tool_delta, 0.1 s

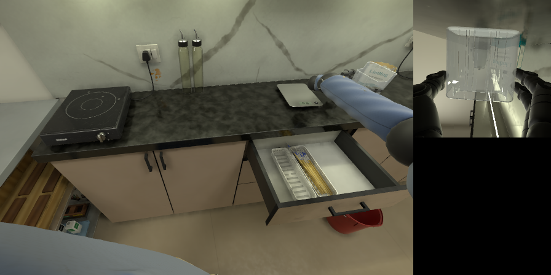R 776 447 825, 98 7 17, -17 0 99, 129, tips 0 -80 177, 15 71 178, -15 73 179. Base. Camera 1362, 0 71 70, 100 0 0

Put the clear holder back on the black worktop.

R506502499499500500485t500524503i500482501m500478502 B500500500
